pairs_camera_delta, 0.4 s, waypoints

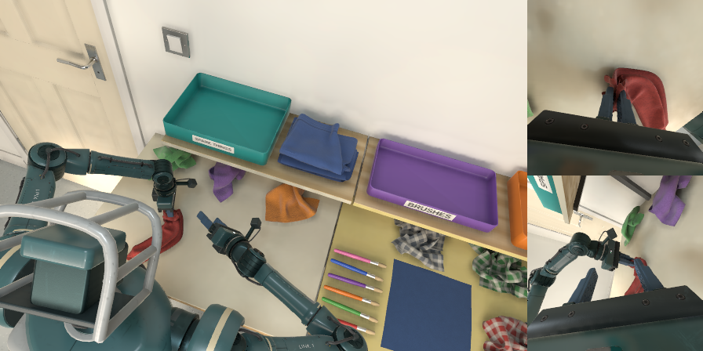R -159 130 1107, -62 -47 63, 53 34 77, 66. L -319 124 1283, -6 65 76, 4 76 -65, 9. Base. Camera 1167, 7 -60 -80

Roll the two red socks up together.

R: position x=+0 y=+0 z=+0 | L: position x=-11 y=-9 z=-62 rotation rx=+2.2 ry=+0.0 rz=+0.1 grip=-1 | base forward=+0 left=+0 turn_left=+0.0
